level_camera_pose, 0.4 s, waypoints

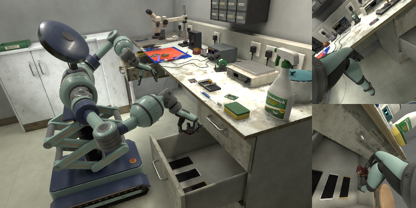R 103 625 822, -2 97 -25, 100 0 -8, 18, tips 17 24 106, 17 69 108, 6 44 67, -10 41 59. L -103 518 1260, 0 100 0, -95 0 -31, 96, tips 15 12 123, 21 -106 124, 4 -106 125, -13 -107 122. Camera 910, -5 48 88, 100 9 0
R526656456498597475600500492018t500500500i500500500m500500500r500500500 L474629565500600500405500469096t500500500i500500500m500500500r500500500

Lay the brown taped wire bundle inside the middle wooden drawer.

R531687451495597475598499478003t500504499i501494498m500500499r500501499 L474630565
